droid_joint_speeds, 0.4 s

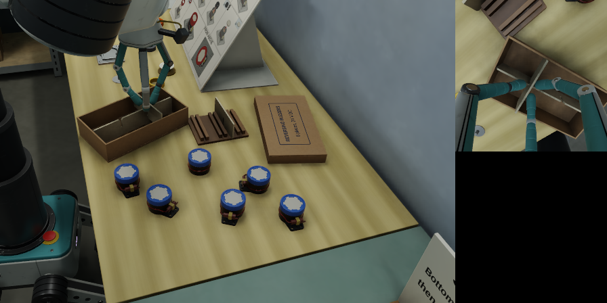R joints 69 42 -96 113 -113 77 42, 366 -94 57, 0 2 -100, -85 -53 -1, 16, tips 0 -16 199, 12 7 199, -12 7 199. Torso joints 461. Base. Camera 370 -902 624, 16 74 -66, 98 -16 6

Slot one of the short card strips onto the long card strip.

[0.04, 0.04, 0.03, 0.10, 0.00, 0.03, 0.03, 0.90, 0.000, 0.002, -0.001, 0.000, 0.000, 0.000, 0.000, 0.000, 0.000, 0.000, 0.000, 0.000, 0.000]
